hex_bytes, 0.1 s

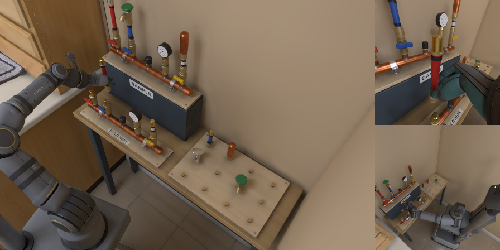R -278 871 894, 11 76 64, 99 -1 -16, 10, tips 13 26 104, 17 48 106, 3 49 105. Base. Camera 1105, 3 78 62, 100 -4 0

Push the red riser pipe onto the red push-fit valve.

7F56F787D80680E7F7FFF800800800800800800800800800800800800
